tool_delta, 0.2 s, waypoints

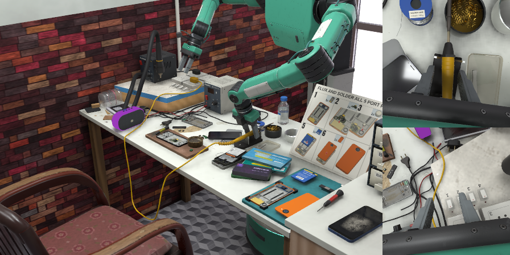R -65 684 2252, -43 86 -26, -51 1 86, 45. L 217 833 1810, 27 94 21, 62 0 -78, 42. Base. Camera 872, -2 40 92, 100 4 0

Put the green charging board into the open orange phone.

R500500500500500499500 L509497465499500500500 B500500500
